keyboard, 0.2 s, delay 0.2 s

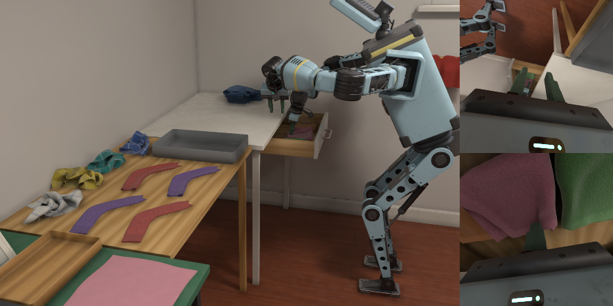R 317 781 2331, -14 98 15, -31 10 -95, 0. L 185 509 1820, 12 91 41, -96 1 28, 36. Base. Camera 1489, -1 36 93, 100 2 0

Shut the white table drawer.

R> d1 r11 s3
